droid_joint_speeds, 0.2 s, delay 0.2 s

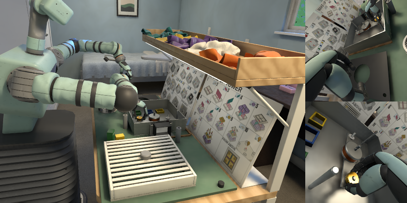R joints 91 35 -77 108 95 -130 164, 513 -40 48, 0 0 -100, 89 -46 0, 20, tips 12 23 104, 18 56 105, 3 55 105. L joints 57 93 -38 114 122 -63 2, 498 285 146, 1 0 -100, -64 77 0, 19, tips 14 -17 90, 14 -61 92, 5 -36 62. Torso joints 157. Base. Camera 296 -978 521, 27 89 -37, 96 -27 4

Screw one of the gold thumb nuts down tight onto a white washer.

[-0.61, 0.44, 0.53, 0.48, -1.27, 1.28, -2.61, 0.70, 0.004, -0.008, 0.001, 0.000, 0.009, 0.002, -0.001, 0.007, 0.001, 0.00, 0.00, 0.00, 0.01, 0.00, 0.00, 0.01, 0.76, 0.000, 0.000, 0.000, 0.000, 0.000, 0.000, 0.000, 0.000, 0.000, 0.000, 0.000, 0.000, 0.00]
